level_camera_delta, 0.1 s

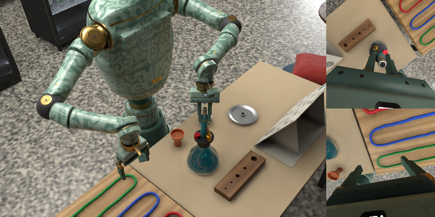R -165 999 794, 0 100 0, -70 0 -72, 110. L 110 926 968, -3 94 -34, -100 0 8, 26. Base. Camera 1213, -4 67 74, 100 6 0

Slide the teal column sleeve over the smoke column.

R500500500 L500502500501500500474 B500500500
